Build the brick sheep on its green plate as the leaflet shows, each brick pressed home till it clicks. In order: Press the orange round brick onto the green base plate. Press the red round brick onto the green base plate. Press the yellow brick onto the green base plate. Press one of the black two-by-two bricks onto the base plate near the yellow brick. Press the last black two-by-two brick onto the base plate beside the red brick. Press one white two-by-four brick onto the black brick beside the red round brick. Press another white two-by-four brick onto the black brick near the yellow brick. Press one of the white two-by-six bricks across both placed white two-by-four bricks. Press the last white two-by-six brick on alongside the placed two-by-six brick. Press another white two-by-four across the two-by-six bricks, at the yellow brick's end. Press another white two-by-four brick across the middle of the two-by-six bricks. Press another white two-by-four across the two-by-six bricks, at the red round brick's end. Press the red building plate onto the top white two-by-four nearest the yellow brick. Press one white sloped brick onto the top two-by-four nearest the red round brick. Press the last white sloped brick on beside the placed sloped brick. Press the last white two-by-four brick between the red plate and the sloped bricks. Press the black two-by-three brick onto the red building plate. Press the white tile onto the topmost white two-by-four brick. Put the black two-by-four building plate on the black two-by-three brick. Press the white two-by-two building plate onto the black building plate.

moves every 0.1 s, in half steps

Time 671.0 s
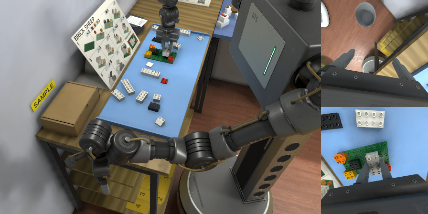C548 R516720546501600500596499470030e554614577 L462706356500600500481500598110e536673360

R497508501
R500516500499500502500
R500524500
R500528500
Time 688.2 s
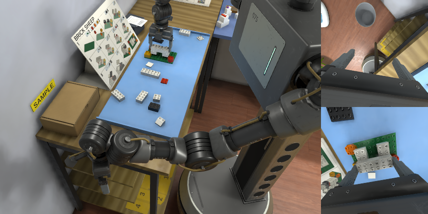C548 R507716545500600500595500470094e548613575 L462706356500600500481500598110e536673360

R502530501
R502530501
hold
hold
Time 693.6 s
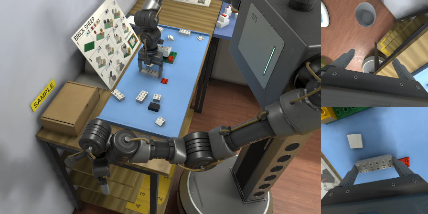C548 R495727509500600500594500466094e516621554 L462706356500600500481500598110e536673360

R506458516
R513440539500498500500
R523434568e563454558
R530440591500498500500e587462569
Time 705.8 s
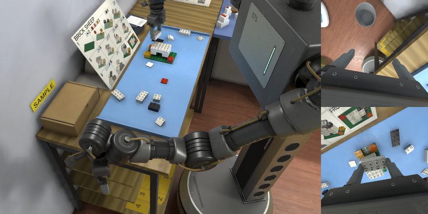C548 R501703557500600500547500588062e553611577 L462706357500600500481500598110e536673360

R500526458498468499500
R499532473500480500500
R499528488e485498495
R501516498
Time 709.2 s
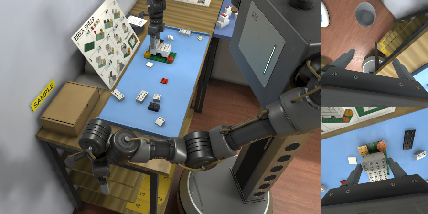C548 R501711550500600500530500595074e547612575 L462706357500600500481500598110e536672360

hold
R503498499
R502486501
R499468497
R493450486500496500500
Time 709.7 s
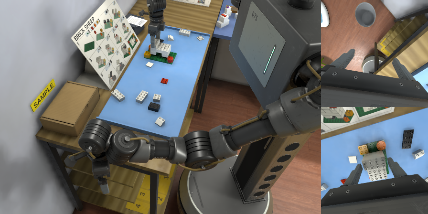C548 R501709550500600500530500595074e548611575 L462706357500600500481500598110e536672360

R484444468500490500500
R471464440500480500500e452486480 Le500502500
R455490413500470500503
R446510399501462498500
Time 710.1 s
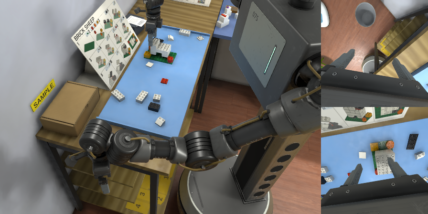C548 R496701540499600500518500598074e541609572 L462706357500600500481500598110e536672360

R444516392501460498500
R445518390500458500500e399498433
R447518391499458502500e404498426
R446516393500458500500
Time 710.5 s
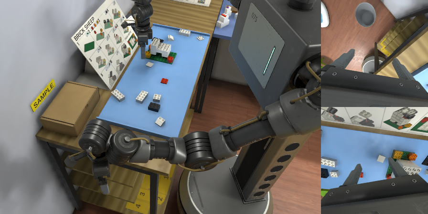C548 R485705519500600500490500600077e521609559 L462707356500600500481500598110e536673360

R444516392500458500500
R444518392500460500500
R446518393499460502500
R447518391497458501500
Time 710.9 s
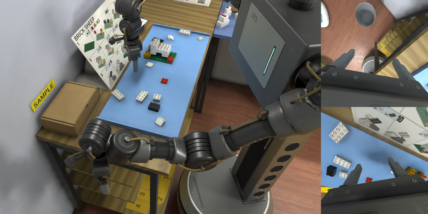C548 R475708500500600500466500594077e504611541 L462706356500600500481500598110e536673360

R447518391500458500500
R444518392500458500500e446506389
R447520396500462500500
R458534416499470502500
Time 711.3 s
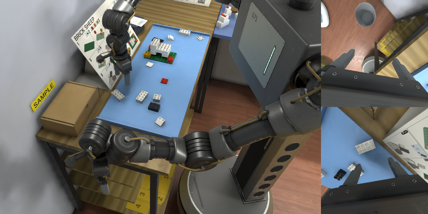C548 R463712476501600500438500579077e493612520 L462706356500600500481500598110e536673360

R471548440499480502500
R485546471499490502500
R493534490
R499518502
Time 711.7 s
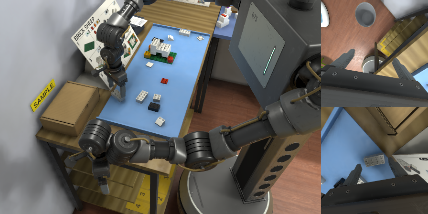C548 R459720468500600500431500572077e490618509 L462706356500600500481500598110e536673360

R500506500500500500500
hold
hold
hold
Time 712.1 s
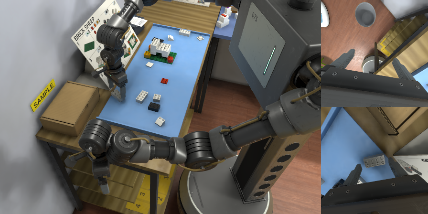C548 R459721468500600500431500572077e490619509 L462706356500600500481500598110e536673360

R502514501
R503526499
R503530499
R501524498
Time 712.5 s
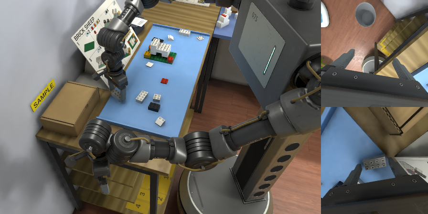C548 R459725468500600500431500572077e490622508 L462706357500600500481500598110e536673360

R500516500
hold
R502502501
hold
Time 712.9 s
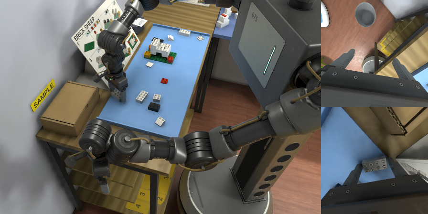C548 R459727468500600500431500572077e490623507 L462706356500600500481500598110e536673360

R500500500500500500460
R500500500500500500460
R500500500500500500460
hold
R500500500500500500460
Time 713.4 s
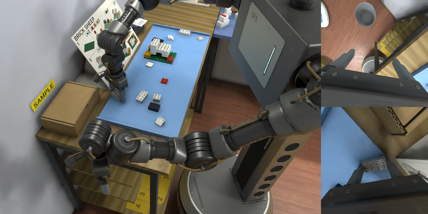C548 R459727468500600500431500572062e490623507 L462706356500600500481500598110e536673360

R500500500500500500490
R502492501500500500490
R502478501500500500490
R509460513500504500500
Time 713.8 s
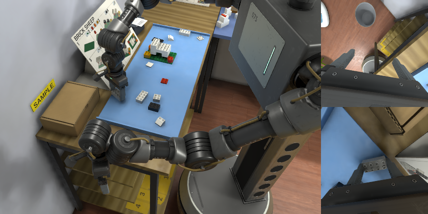C548 R459725468500600500431500573062e490622508 L462706356500600500481500598110e536673360

R521444534500512500500
R537442562500522500500
R551454584500532500500
R561468597500538500500
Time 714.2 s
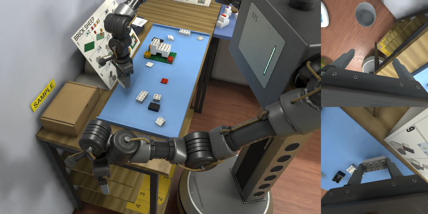C548 R465715478499600500441500581062e494615523 L462706356500600500481500598110e536673360

R563474602501540498500e552478606
R563474600501540498500
R563474600501540498500
R562472600500540500500
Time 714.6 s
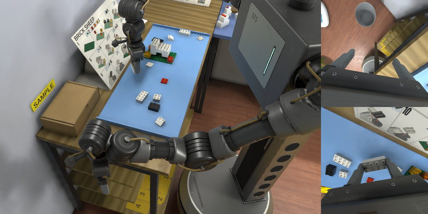C548 R479709501500600500469500595062e506612544 L462706356500600500481500598110e536673360

R563474600500540500500
R563474600500540500500
R563474600501540498500
R563474600501540498500
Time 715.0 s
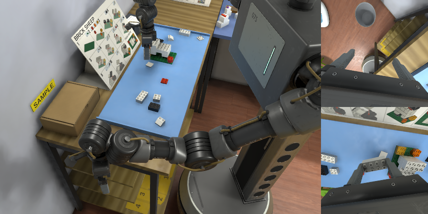C548 R492704521500600500497500600062e524610562 L462706357500600500481500598110e536673360

R562474600500540500500
R562474600500540500500
R561474597500538500500
R555488585501532498500
